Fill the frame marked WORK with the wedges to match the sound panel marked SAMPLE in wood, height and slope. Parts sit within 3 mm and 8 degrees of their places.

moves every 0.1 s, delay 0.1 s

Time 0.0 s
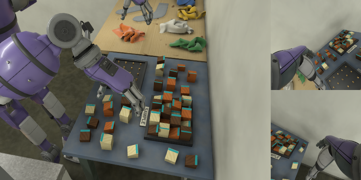C546 R491608343500600500594500467096t515488623i521606624m504606625r487607622e407590318 L501612464500600500406500533096t515512623i521394624m504394625r487393622e445600529

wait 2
Li501500500r500511501
Li502500500m501500500r500542494
Li502500500m502500500r502563467
Lr503549448
Lr502522457
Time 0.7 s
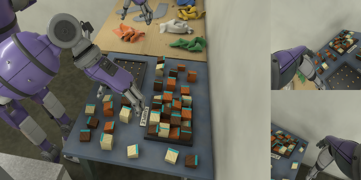C546 R491608343500600500594500467096t515488623i521606624m504606625r487607622e407590318 L501612464500600500406500533096t515512623i523395624m506394625r489457589e445600529

Lr501502478
Lr500500492
Li500502501
L499500498t500494501i500509501m500506500
L497500494500499500500t500489501i500514501m500512500
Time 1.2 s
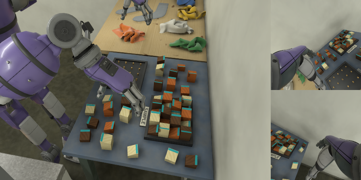C546 R491608343500600500594500467096t515488623i521606624m504606625r487607622e407590318 L501612463500600500406500533096t515511623i523398625m506395625r490460566e445600528

L491500482500498500500t500488501i501512500m500512500
L483500466500497500500t500487500i501510500m500512500
L476500452500495500500t500488500i500511500m500512500e528505466
L472500442500494500500t500488500i500509500m500512500e533493460
L469500438500494500500t500495500i500504500m500505500e536482454
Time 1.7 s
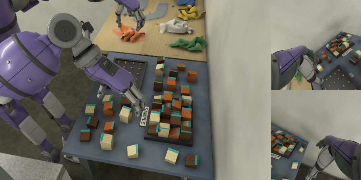C546 R491608343500600500594500467096t515488623i521606624m504606625r487607622e407590318 L492612444500600500404500526058t515491624i524418626m506416625r490460566e456602515

L469500438500494500500t500496500i500502500m500504500e534476448
L468508438500494501500t500497500i500503500e529474444
L467517436500494500500t501488499i499507499m500506499r500499498e524471440
L468532437500493500500t500498500i500501500m500501500r500499500e518473438
L469542438499493501500t500502500i500498500e511476434
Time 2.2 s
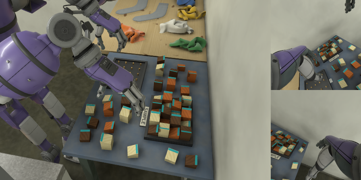C546 R491608343500600500594500467096t515488623i521606624m504606625r487607622e407590318 L475619410501600501401500515043t516481624i523424625m506422625r490459565e471588485

L468549437499494501500r500500501e504478427
L468552437499494500500e495486421
L468553437500494500500e485508421
L468552438499494501500e476527427
L471552445499494501500e470545441
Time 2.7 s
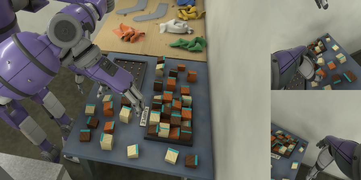C546 R491608343500600500594500467096t515488623i521606624m504606625r487607622e407590318 L460646377500600501400500503050t515486624i524421625m506420625r490459566e467587445

L476553455499495500500e466560458
L484549470e468561478
L491544486499499500500e475550495
L497532496e484534503
L499520500e491522505
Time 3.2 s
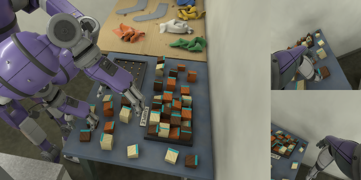C546 R491608343500600500594500467096t515488623i521606624m504606625r487607622e407590318 L452668363501600501400501498050t515486624i524421625m506420625r490459566e453612432

L500510501e496512504
hold
hold
hold
L500501500
L500505500500500501500
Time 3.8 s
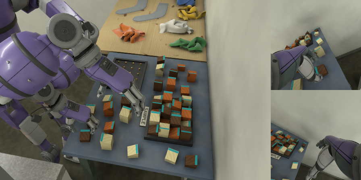C546 R491608343500600500594500467096t515488623i521606624m504606625r487607622e407590318 L452671363500600500400500499050t515486624i524421625m506420625r490459566e452615433

L500510500t500498500i500502500m500502500e496510503
L500515500t500494500e494513503
L500517500t500497500e493514503
L500513500t500493500i500507500m501507500e494509502
L500509500t500496500i500507500m501505500
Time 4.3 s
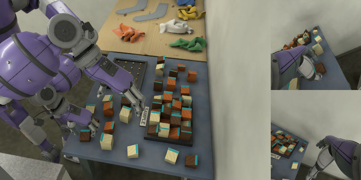C546 R491608343500600500594500467096t515488623i521606624m504606625r487607622e407590318 L452677363499600500400499498044t515482624i524423625m506423625r490459566e449620434

L500504500t500496500m500505500
Lt500501500m500505500
Lt501486497i499507499m499507498r500500499
Lt502470491i499514496m499513495r500500497
L500499500t504460485i498518494m499517493
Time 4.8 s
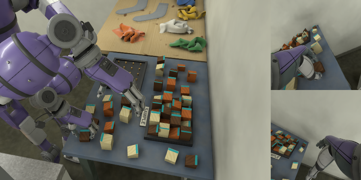C546 R491608343500600500594500467096t515488623i521606624m504606625r487607622e407590318 L452679363500600500400500499034t515478624i523429625m506429625r490459565e449621434

L500495500t503464487m500516494r500500497
L501487502500501500500i498518495m500517494r500500497
L506473510500505500500t503467488m500516494
L512462521500511500500t503470490i499516496m499514495r500500497
L520462535500518500500t502473492i499514497m499513496e537477547
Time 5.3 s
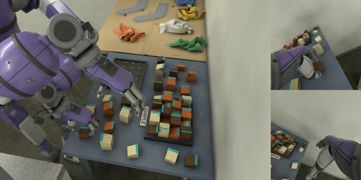C546 R491608343500600500594500467096t515488623i521606624m504606625r487607622e407590318 L454671366500600500400500504032t515477624i524430625m507429625r490459561e455617440

L527470548500524500500t502476493i498512497m499511496r500499497e539474566
L532482556500529501500t502478494i498511497r500499497e533474583
L532494558501530501500t501481495m500510497e520476590
L533499560501530500500i499510498m500509497r500499498e508475592
L533500560500531500500e496473591
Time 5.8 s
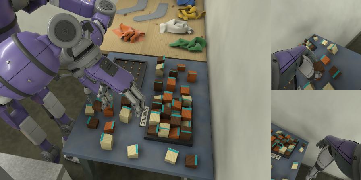C546 R491608343500600500594500467096t515488623i521606624m504606625r487607622e407590318 L468660393500600500413500549033t515478624i523430625m506429625r490458556e468604483

L532500560500531501500t502478495i499511498m500510497r500499499e486471583
L533500560500530501500t502477493i499512497m500511496r500499500e480468572
L530500554500527501500t502476493e480470554
L527500547500524501500e483473538
L525500543500522500500t502477494e486477526
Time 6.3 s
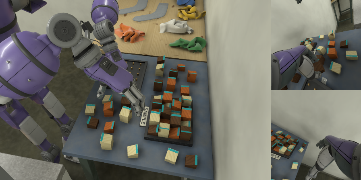C546 R491608343500600500594500467096t515488623i521606624m504606625r487607622e407590318 L484660423500600501450499587033t515477624i524430625m507429625r490457556e459589516

L525500542500521500500
L524500540500520500500
L524500541500521500500e490506512
L525500545500524500500e491514509
L526501548500526501500
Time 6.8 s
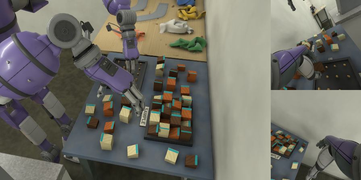C546 R491608343500600500594500467096t515488623i521606624m504606625r487607622e407590318 L496660445500600501486499599033t515478624i524430625m507430625r490457556e453587524

L523505542500523500500
L518512532500518500500t502478494i499511497m499510497
L511522519500511500500
L505526508500505500500
L501522502
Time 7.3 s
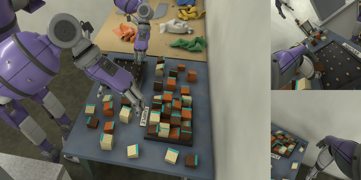C546 R491608343500600500594500467096t515488623i521606624m504606625r487607622e407590318 L505667462500600499517501598033t515478624i524430625m507430625r490457556e455594520

L500513501t502477494
hold
L500502500
hold
hold
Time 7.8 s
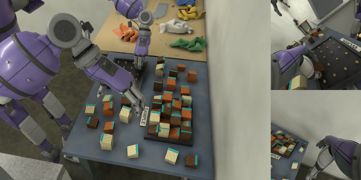C546 R491608343500600500594500467096t515488623i521606624m504606625r487607622e407590318 L505672462500600500518500598033t515478624i524430625m507430625r490457556e455595519

hold
L500499500500501501500
L501499500500501502500
L501502500
L500505500
L499506499
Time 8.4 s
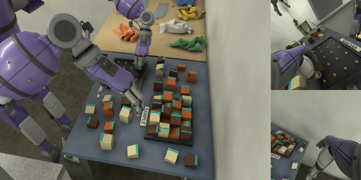C546 R491608343500600500594500467096t515488623i521606624m504606625r487607622e407590318 L505673463498600500519500598033t515478624i524430625m507430625r490457556e456596518

L500506499
L500506500
L500506500
L500504500
L500502500
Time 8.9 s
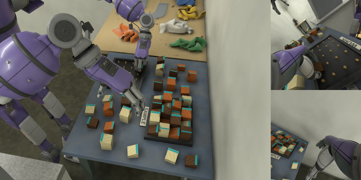C546 R491608343500600500594500467096t515488623i521606624m504606625r487607622e407590318 L505675462498600500519500598033t515478624i524430625m507430625r490457556e456598517

hold
Lt503476493
hold
Lt501488498i499506499m500505499
L500500500t499500500i500501500m500501500
L500499500t500501500i500499500m500499500
Lt500501500i500498500m500498500
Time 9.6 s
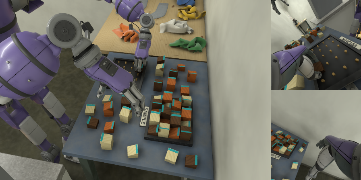C546 R491608343500600500594500467096t515488623i521606624m504606625r487607622e407590318 L505675462498600500519500598035t515480625i524429625m507429625r490457556e456597517

L500498500t500501500i500498500m500498500
L500495500t500502500i500497500m500497500e501494501
L500489500t500503500i500497500m500497500
L500483500
L499479499t500504500i500496500m500496500r500502504
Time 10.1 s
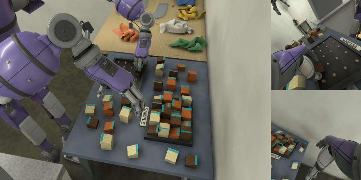C546 R491608343500600500594500467096t515488623i521606624m504606625r487607622e407590318 L505672462498600500519500598042t515482625i524425625m507425625r490457556e456595518

L497477495t500504500i500496500m500496500r500503506
L491480484r500503507
L482487470i500498500r500501506
L474493456e504495497
L468497446500499500500e508496491
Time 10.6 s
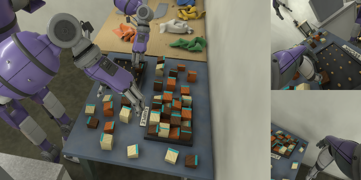C546 R491608343500600500594500467096t515488623i521606624m504606625r487607622e407590318 L500663453498600500519500598051t515486625i524421625m507421625r490460564e456591520

L465499441r500500501e511498485
L463499438e514499479
L464500441499500500500e516500473
L463500439e517500467
L464499439499499499500e518499461
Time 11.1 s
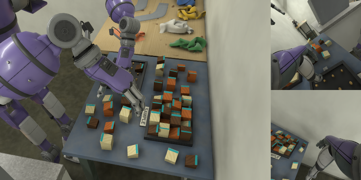C546 R491608343500600500594500467096t515488623i521606624m504606625r487607622e407590318 L482662422499600500518500598051t515487625i524420625m507421625r490460566e464590507

L464500440e517499456
L464500440e516500450
L464499440500499500500
L468502446500499500500
L475503457
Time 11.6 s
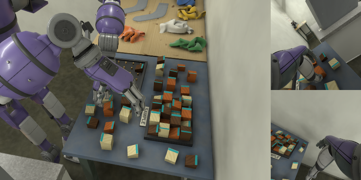C546 R491608343500600500594500467096t515488623i521606624m504606625r487607622e407590318 L464662390499600501517500599051t515487625i524420625m507421625r490460566e471591481

L483509471
L491518486
L496521495
L500517499e498508496
L501510500
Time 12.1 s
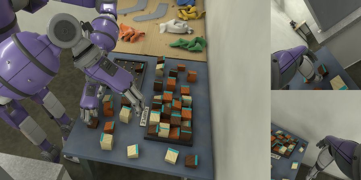C546 R491608343500600500594500467096t515488623i521606624m504606625r487607622e407590318 L457670379499600500517500599051t515487625i524420625m507421625r490460566e471597472

hold
hold
hold
L499504500
L499509499500499500500t500497500i500502500m499502500
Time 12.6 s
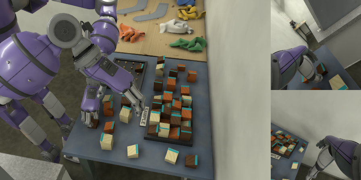C546 R491608343500600500594500467096t515488623i521606624m504606625r487607622e407590318 L458672379500600500517500599051t515487625i524420625m507421625r490460566e470597472

L499515499t500494500
L500517500t500498500i500502500m500502500
L500513500t500495500i500507500m500507500
L500508500t500495500i500507500m500505500
L500504500m500505500
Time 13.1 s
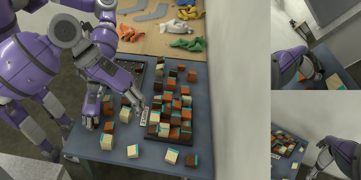C546 R491608343500600500594500467096t515488623i521606624m504606625r487607622e407590318 L457678379500600500516500599038t515480625i524427625m506427625r490460566e469601470

Lt500495500i500505500m500505500
Lt501491498i499505499m500504499
Lt502476493i499511497m500510496r500499498
L500500500t504465487i498516495m499515494r500500497
L500494500t503468489r500500497
